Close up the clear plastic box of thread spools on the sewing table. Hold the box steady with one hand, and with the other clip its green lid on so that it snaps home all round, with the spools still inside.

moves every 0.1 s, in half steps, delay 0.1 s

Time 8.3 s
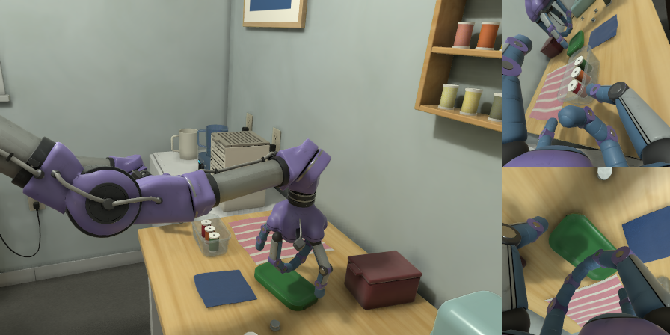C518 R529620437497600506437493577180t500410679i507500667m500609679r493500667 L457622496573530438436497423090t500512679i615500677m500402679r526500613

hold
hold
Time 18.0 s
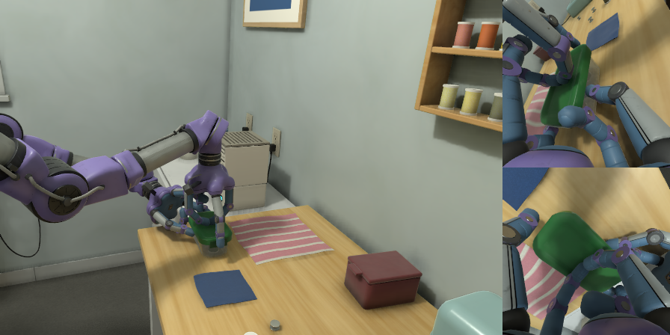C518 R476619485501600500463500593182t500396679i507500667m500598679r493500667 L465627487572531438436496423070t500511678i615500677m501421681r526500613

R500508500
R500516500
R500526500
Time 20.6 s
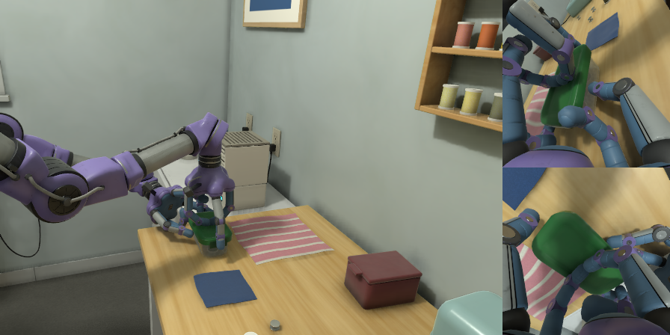C518 R477620485501600500463500593182t500396679i507501663m500597679r493500663 L465627487572531438436496423100t500517679i615500677m500398679r526500613

hold
R497500499 L486496512
R497486499 L471492526
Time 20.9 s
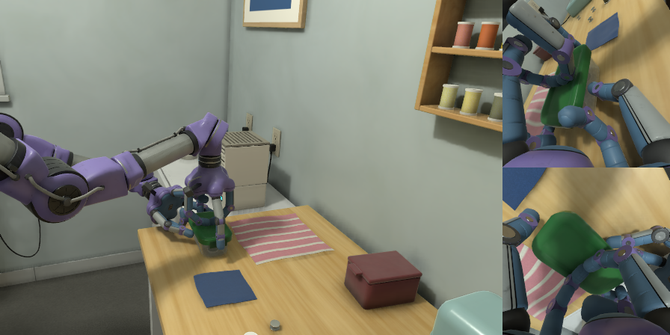C518 R477620485501600500463500593182t500396679i507501663m500597679r493500663 L465627487572531438436496423100t500517679i615500677m500397679r526500613

R497466499 L460482541
R504448498i492500495r510500493 L461466550
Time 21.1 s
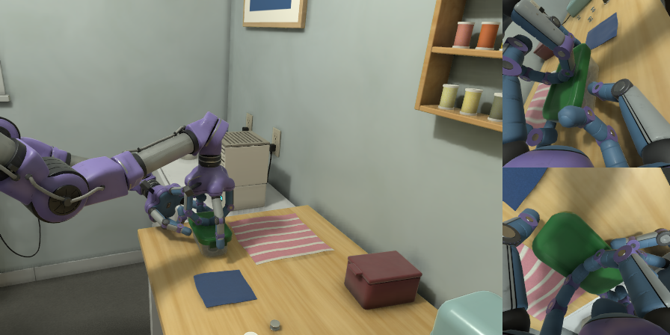C518 R476619485500600500463500593182t500396679i508501665m500597679r493500664 L462626490572532438436496423100t500517679i615500677m500397679r526500613

R516438487 L463454551
R530438475 L466448547
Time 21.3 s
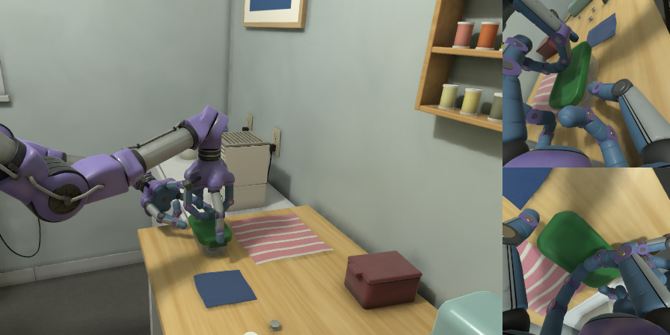C518 R476614484501600500463500593182t500396679i508501665m500597679r493500665 L458623495572532438436496423100t500517679i615500677m500398679r526500613

R543444462r510500493 L475450534
R551454455 L481460524
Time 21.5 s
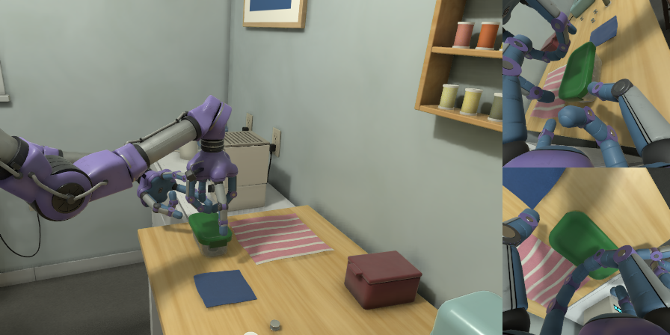C518 R479608482501600501463500593182t500396679i508501665m500597679r493500665 L455617500572532438436496423100t500517679i615500677m500398679r526500613

R547464460 L490478512
R538474469 L496492505
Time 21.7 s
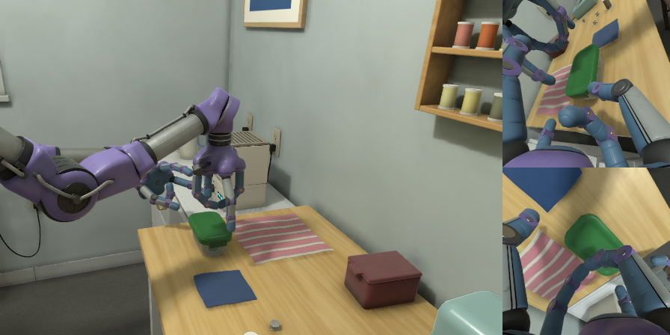C518 R484603477501600501463500593182t500396679i508501665m500597679r493500665 L452613503572532438436496423100t500517679i615500677m500397679r526500613

R520486483
Rr511500492
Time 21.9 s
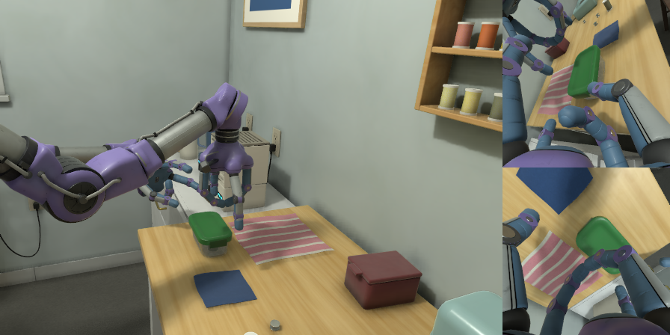C518 R488600474501600501463500593182t500396679i508501665m500597679r493500665 L452612503572532438436496423100t500517679i615500677m500397679r526500613

hold
hold
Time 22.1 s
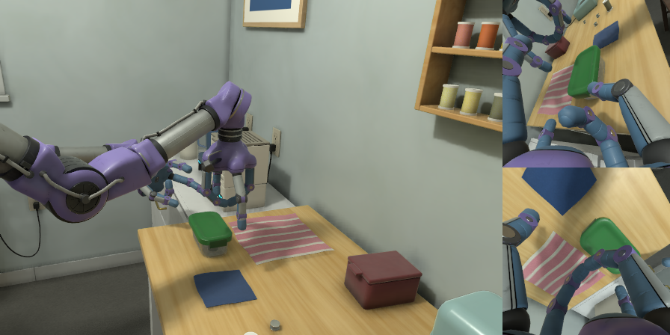C518 R489599473500600500463500593182t500396679i508501665m500597679r494500665 L452612503572531438436496423100t500517679i615500677m500397679r526500613

hold
hold
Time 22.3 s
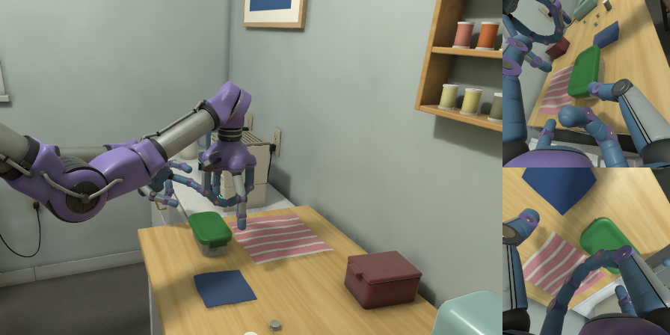C518 R489599473501600500463500593182t500396679i508501665m500597679r494500665 L452612503572531438436496423100t500517679i615500677m500397679r526500613

hold
hold
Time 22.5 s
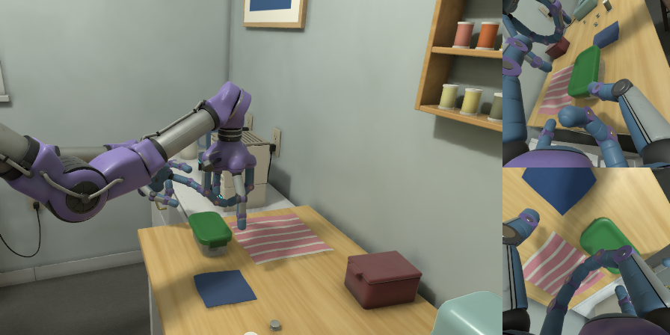C518 R489599473501600500463500593182t500396679i508501665m500597679r494500665 L452612503572531438436496423100t500517679i615500677m500397679r526500613

hold
hold
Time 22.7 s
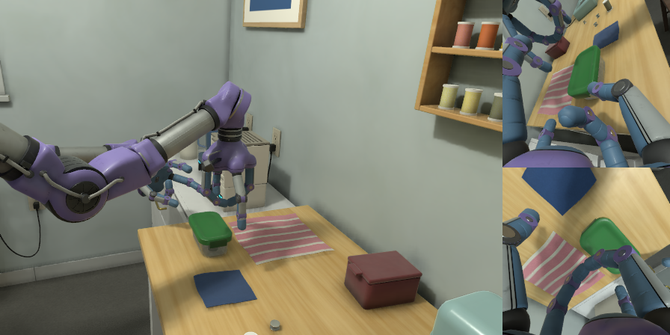C518 R489599473501600500463500593182t500396679i508501665m500597679r494500665 L452612503572531438436496423100t500517679i615500677m500397679r526500613

hold
hold
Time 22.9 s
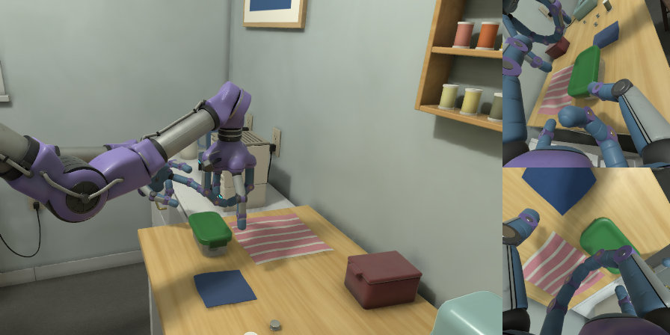C518 R489599473501600500463500593182t500396679i508501665m500597679r494500665 L452612503572531438436496423100t500517679i615500677m500397679r526500613

done
